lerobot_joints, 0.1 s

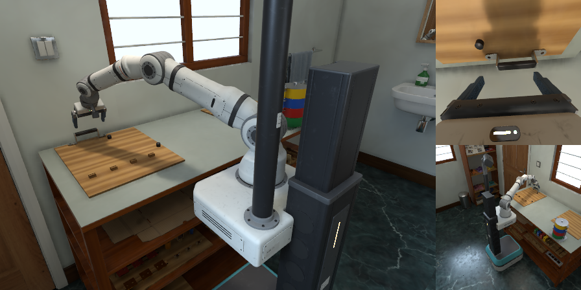R joints -23 63 48 -20 40 34, 855 285 101, 54 0 -84, -1 100 -1, 110. Torso joints 484. Base. Camera -424 579 541, 69 -57 -43, -64 -77 -1
{"j1.pos": -22.9, "j2.pos": 62.5, "j3.pos": 48.3, "j4.pos": -19.5, "j5.pos": 40.0, "j6.pos": 33.8, "grip.pos": 100, "t1.pos": 484.0, "forward.pos": 0.0, "left.pos": 0.0, "turn_left.pos": 0.0}

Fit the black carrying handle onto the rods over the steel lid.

{"j1.pos": -24.1, "j2.pos": 67.3, "j3.pos": 41.2, "j4.pos": -20.5, "j5.pos": 41.3, "j6.pos": 35.2, "grip.pos": 100, "t1.pos": 484.1, "forward.pos": 0.0, "left.pos": 0.0, "turn_left.pos": 0.0}
